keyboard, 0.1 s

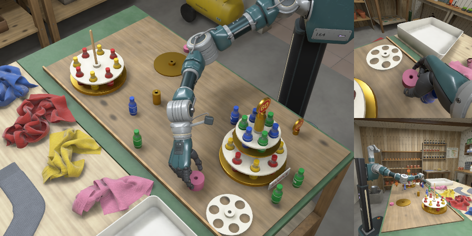R 58 1145 788, 39 91 -16, -38 0 -92, 42, tips 15 6 124, 15 84 125, 6 43 74, -10 40 66, -21 39 59. Base. Camera 1193, 0 74 67, 100 0 0

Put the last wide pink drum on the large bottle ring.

> f1 x8 index 0 -2 0
